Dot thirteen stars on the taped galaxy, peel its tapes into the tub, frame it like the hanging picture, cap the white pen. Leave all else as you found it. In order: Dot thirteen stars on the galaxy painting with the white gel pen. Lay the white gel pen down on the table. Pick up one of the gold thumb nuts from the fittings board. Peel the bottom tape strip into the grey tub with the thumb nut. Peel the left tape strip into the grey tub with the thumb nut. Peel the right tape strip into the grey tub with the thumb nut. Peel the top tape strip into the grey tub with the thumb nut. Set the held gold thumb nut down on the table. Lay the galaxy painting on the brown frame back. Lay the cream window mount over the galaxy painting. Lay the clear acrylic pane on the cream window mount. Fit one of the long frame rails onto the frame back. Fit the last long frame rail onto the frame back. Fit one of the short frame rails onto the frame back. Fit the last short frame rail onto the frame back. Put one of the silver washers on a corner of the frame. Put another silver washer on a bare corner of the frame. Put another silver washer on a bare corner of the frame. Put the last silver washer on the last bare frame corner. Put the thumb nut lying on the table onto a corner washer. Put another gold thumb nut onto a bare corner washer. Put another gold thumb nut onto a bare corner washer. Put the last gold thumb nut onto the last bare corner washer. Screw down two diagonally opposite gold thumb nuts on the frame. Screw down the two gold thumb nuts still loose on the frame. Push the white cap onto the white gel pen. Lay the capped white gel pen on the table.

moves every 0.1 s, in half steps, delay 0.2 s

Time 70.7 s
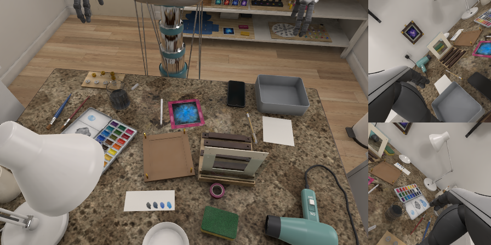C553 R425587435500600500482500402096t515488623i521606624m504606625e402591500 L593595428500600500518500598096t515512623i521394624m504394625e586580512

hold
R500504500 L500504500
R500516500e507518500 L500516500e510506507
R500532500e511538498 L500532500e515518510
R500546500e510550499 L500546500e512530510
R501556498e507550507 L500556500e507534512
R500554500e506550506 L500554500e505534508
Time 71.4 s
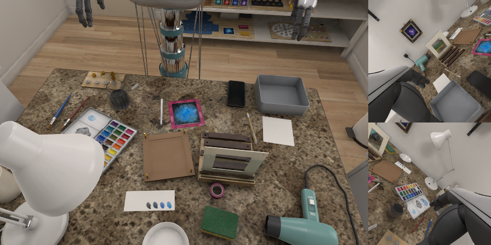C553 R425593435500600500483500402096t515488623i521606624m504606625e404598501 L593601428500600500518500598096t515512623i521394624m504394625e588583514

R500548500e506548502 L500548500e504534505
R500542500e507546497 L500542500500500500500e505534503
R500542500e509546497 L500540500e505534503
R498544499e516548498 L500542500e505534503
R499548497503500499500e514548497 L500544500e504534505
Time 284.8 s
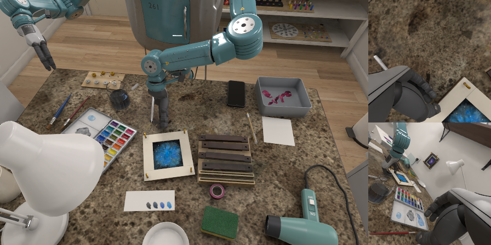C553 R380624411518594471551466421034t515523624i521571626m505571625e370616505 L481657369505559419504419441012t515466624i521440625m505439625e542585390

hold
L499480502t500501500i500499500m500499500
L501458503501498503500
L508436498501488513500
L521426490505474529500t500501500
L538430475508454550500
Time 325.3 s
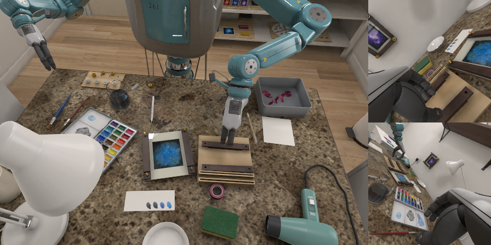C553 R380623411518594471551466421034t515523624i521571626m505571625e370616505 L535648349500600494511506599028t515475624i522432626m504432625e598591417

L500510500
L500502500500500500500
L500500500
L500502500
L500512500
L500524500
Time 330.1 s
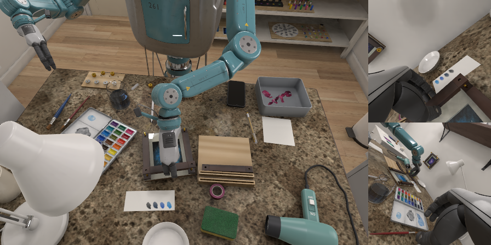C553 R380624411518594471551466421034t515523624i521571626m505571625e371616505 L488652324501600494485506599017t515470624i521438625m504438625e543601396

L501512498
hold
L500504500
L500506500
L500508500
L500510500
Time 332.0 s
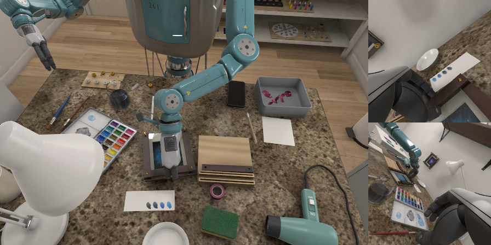C553 R380624411518594471551466421034t515523624i521571626m505571625e370616505 L488657323499600492484508598017t515470624i521439625m504438625e543603397

L500504500
hold
L500506500
L500508500
L500510500
L500512500
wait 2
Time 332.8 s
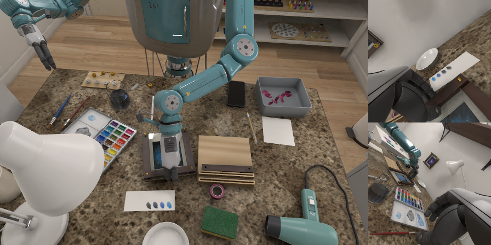C553 R380623411518594471551466421034t515523624i521571626m505571625e371616505 L488657323499600492484508598017t515470624i521439625m504438625e542603397

L500508500
L500504500
L500502500
hold
L500504500
L500508500
L500510500
L500510500
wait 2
L500510500
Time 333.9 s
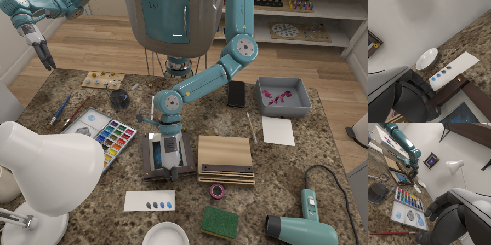C553 R380623411518594471551466421034t515523624i521571626m505571625e371616505 L488658323499600492484508598017t515470624i521439625m504438625e542604397

hold
hold
L499506502501500498500
L499502502
L499498502501500498500
L500496500499500497500
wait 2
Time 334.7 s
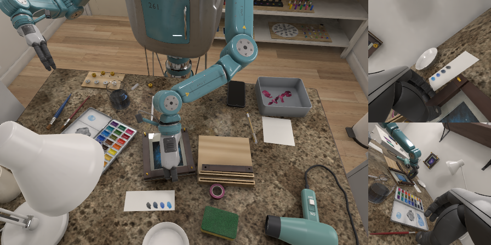C553 R380624411518594471551466421034t515523624i521571626m505571625e370616505 L488657323500600493484507598017t515470624i521439625m504438625e542603397

hold
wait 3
L500502500501500503500
L500504500
L500504500501500503500
L500506500
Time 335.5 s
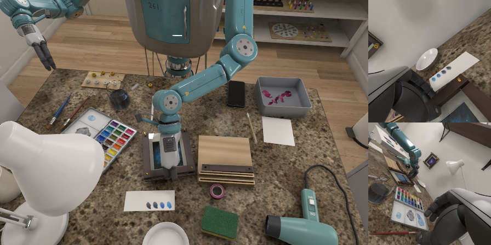C553 R380624411518594471551466421034t515523624i521571626m505571625e370616505 L488657323500600492484508598017t515470624i521439625m504438625e542603397

L500506500
L500506500
L500504500t501487497i500511497
hold
L500502500
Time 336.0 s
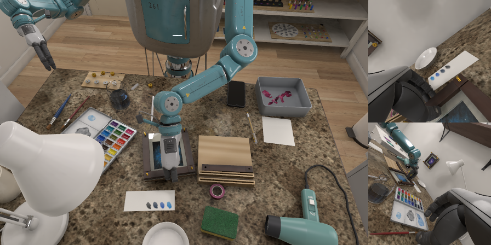C553 R380624411518594471551466421034t515523624i521571626m505571625e370616505 L488659323499600492484507598017t515470624i521439626m504438625e542604397

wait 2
Lt500493498i500505498m500502499
Lt500500499i500501500m500501500
Lt500501500i500499500m500499500
Lt500502500i500498500m500498500
Li500498500m500497500
Lt500503501i500498500m500497500
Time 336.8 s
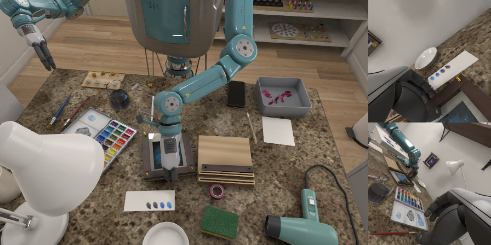C553 R380624411518594471551466421034t515523624i521571626m505571625e371616505 L488659323499600492484507598019t514472624i521438626m504437625e542604397

Lt500506501i500497500m500497500
hold
Lt500507500
hold
Lt500506500
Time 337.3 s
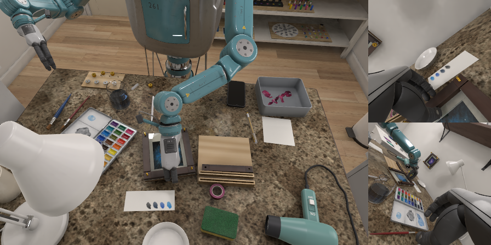C553 R380624411518594471551466421034t515523624i521571626m505571625e371616505 L488658323499600492484507598026t514474624i521434626m504433625e542604397

hold
hold
hold
L500490500t500502501
L500472500
L511448502t500498500i500497500
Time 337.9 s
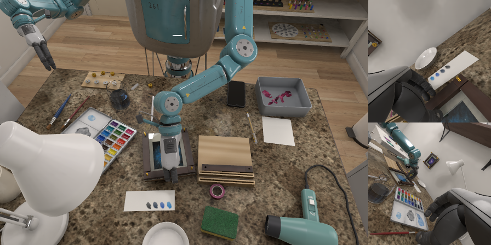C553 R380624411518594471551466421034t515523624i521571626m505571625e370616505 L488658323499600493484507598032t514479624i521433626m504432625e542604397

L529432507500504500500t500495500i500498500
L562440511500508500500t501495500m500499500e583478494
L600466519501512498500i500500499e614482507
L625488524504516498500
L633498527504518498500
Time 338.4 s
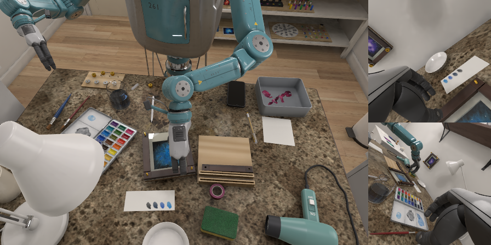C553 R380624411518594471551466421034t515523624i521571626m505571625e370616505 L500645326499600492489508599029t515475625i521432626m504432625e559599397

L630504527504516498500
L626512527504516498500
L600522519503514499500
L553536510
L515536503
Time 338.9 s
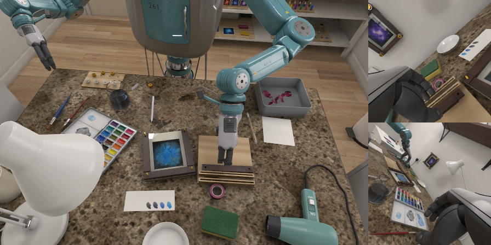C553 R380623411518594471551466421034t515523624i521571626m505571625e370616505 L533647333500600495504505600028t515475625i521431625m504432625e588595409

hold
hold
L500500500
hold
L498506499
L500516500
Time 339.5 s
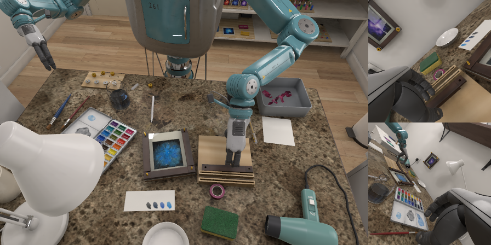C553 R380624411518594471551466421034t515523624i521571626m505571625e370616505 L535651333500600495504505600028t515475625i521431625m504432625e589596411

L499526502e497504498
L499532502
L498526503498500499500
L500516512
L501506520
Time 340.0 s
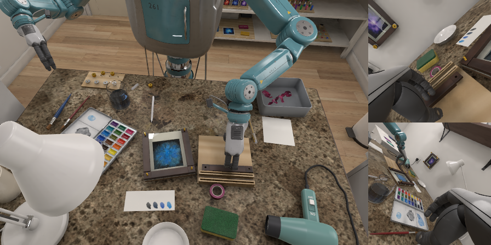C553 R380624411518594471551466421034t515523624i521571626m505571625e370616505 L534657334500600495504505600028t515475625i521431625m504432625e588598411

L503502525
L503500525
L502496523
L499490509
L499488490
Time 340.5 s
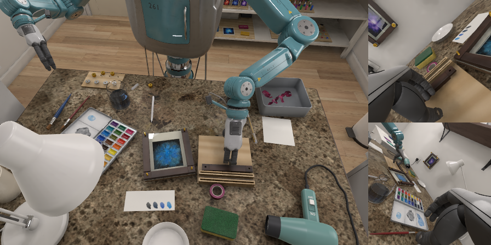C553 R380624411518594471551466421034t515523624i521571626m505571625e370616505 L535658339500600494504506600028t515475625i521431625m504431625e591598413

L499490476
L499492473
L499496480
L499498490
hold
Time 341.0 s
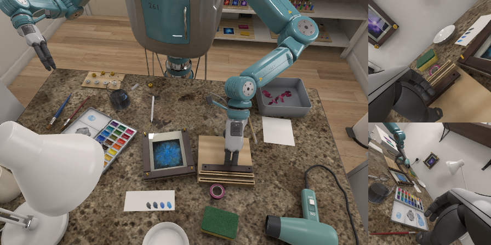C553 R380624411518594471551466421034t515523624i521571626m505571625e370616505 L534656335500600494504506600028t515475625i521431625m504431625e589597411

hold
hold
L499504497
L499508494502500501500
L500512493
L500514493
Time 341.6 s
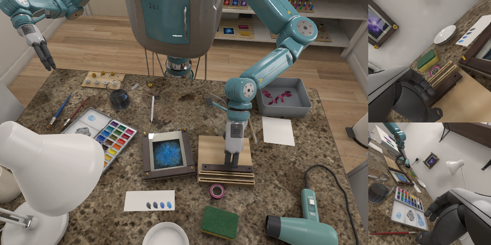C553 R380624411518594471551466421034t515523624i521571626m505571625e370616505 L534656334500600494504506600028t515475625i521431625m504431625e589598411

L499512497
L500508500
L500506504
L501506510
L501506517
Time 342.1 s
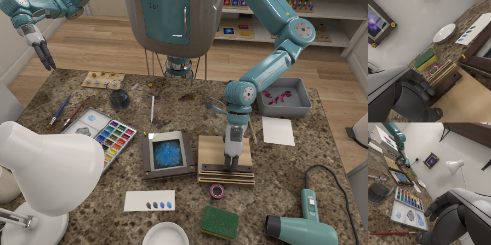C553 R380624411518594471551466421034t515523624i521571626m505571625e370616505 L534658333500600495504505600028t515475625i521432625m504432625e588599411

L502506523
L501506524i499501501
L502506523
L502506518i500501501
L501500513
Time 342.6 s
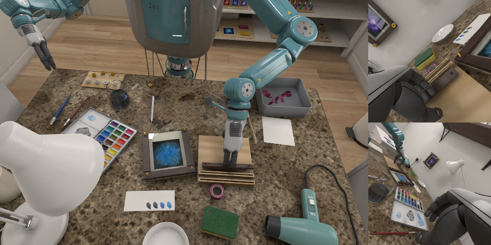C553 R380624411518594471551466421034t515523624i521571626m505571625e370616505 L534658338499600494504506600028t515475625i521432626m504431625e590598412

L500498507i500500499
L501500503
hold
hold
L491478503494504501500
L478462507487512501500
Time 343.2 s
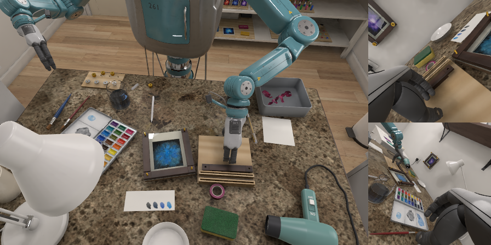C553 R380624411518594471551466421034t515523624i521571626m505571625e370616505 L535659340500600495504505600028t515475625i521432625m504431625e591598414

L457472515472522503500
L440492523463530505500e510512518
L455502518473522504500e506510513
L483502508489510502500
hold
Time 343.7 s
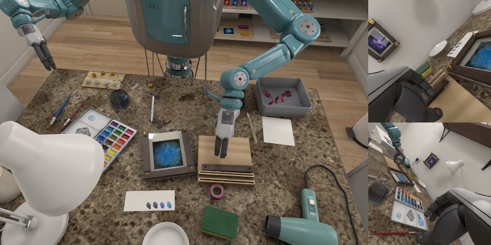C553 R380623411518594471551466421034t515523624i521571626m505571625e370616505 L526653342496597478518523596028t515475625i521432625m504431625e593599416

hold
hold
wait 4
Lt504498500i501496501m500499500
Lt528485497i502476500m500487504
Lt547466485i503453492m500458503
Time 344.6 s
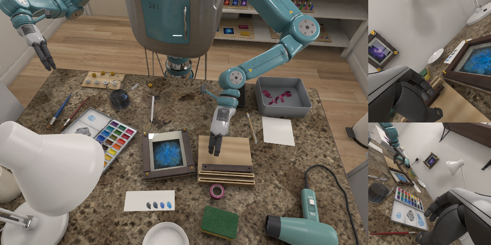C553 R380624411518594471551466421034t515523624i521571626m505571625e370616505 L524654343494596473522528594028t515475625i521432625m504431625e594599417

Lt546449468i504439478m500431487
Lt520441457i504453476m501436476
Lt495452462i502477484m501460476
Lt486473479i501491492m501483486
Lt492492495i501498498m500496496
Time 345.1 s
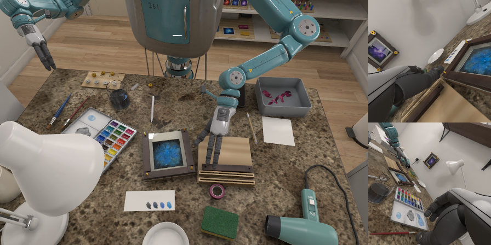C553 R380624411518594471551466421034t515523624i521571626m505571625e370616505 L524654343494596473522528594035t568408582i526363604m504354609e594599417

Lt495503506i501506506m500519513
Lt492511513i502514512m500576519
Lt484517516i502525517m501605482
Lt479519514m501584447
Lt483510505i501513507m501536447
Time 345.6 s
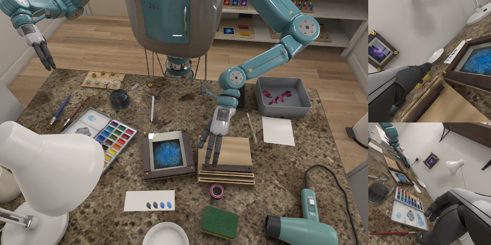C553 R380624411518594471551466421034t515523624i521571626m505571625e370616505 L524654343494596473522528594005t553406586i528371610m504400626e594599417

Lt489507502i500507503
Lt497502500m500501493
Lt499503500m500499494
L509504501497498501500
L522510500494494501500
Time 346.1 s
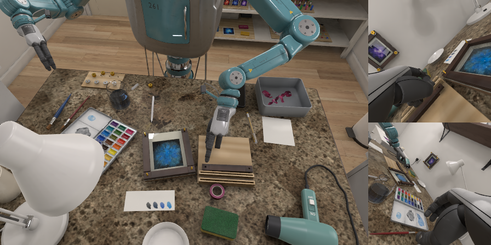C553 R380624411518594471551466421034t515523624i521571626m505571625e370616505 L524654343494596473522528594000t533421595i529390621m505461567e594599417

L537516498492490502500
L553524499486486503500
L558532499484484502500
L553538499486486503500
L535536497489490502500
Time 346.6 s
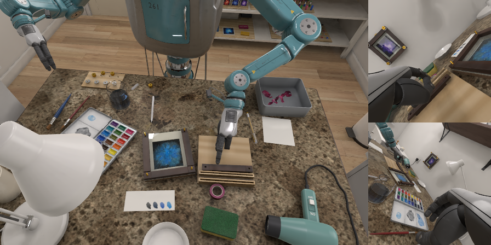C553 R380624411518594471551466421034t515523624i521571626m505571625e370616505 L533658343495594465514535593000t533422594i529390621m505460564e597600421

L517532499
L503524499500498500500
L500514500
L499508502
L498504506
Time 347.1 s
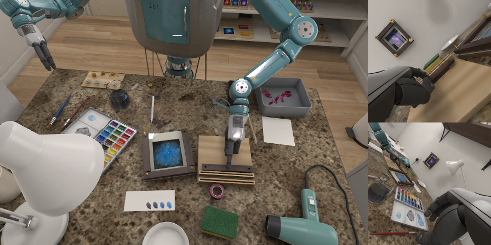C553 R380624411518594471551466421034t515523624i521571626m505571625e370616505 L539666342496591460508541591000t533422595i529390621m505460564e597604425

L500502512
L500502514i500502501
L501502517
L502502518i500503501
L502502518i500504502
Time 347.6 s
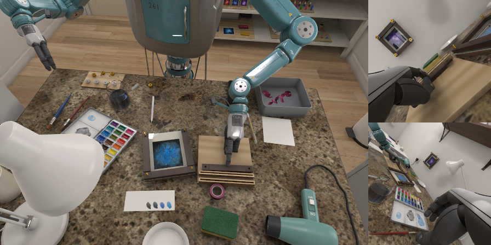C553 R380624411518594471551466421034t515523624i521571626m505571625e370616505 L539666345496591459508541591000t533422595i529388620m505460564e598604426

L502500516
L500500514
L500500512i500500499
L500500507i500499499
hold
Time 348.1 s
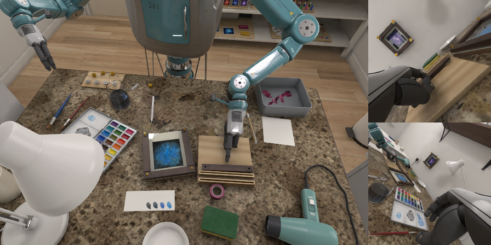C553 R380624411518594471551466421034t515523624i521571626m505571625e370616505 L540666349496591460508541591000t533422595i529392622m505460564e600603428

hold
Li500499500
hold
L500494500
L499484502e504486493
L492474497503500499500
L479466491508502498500
L457466486518506498500
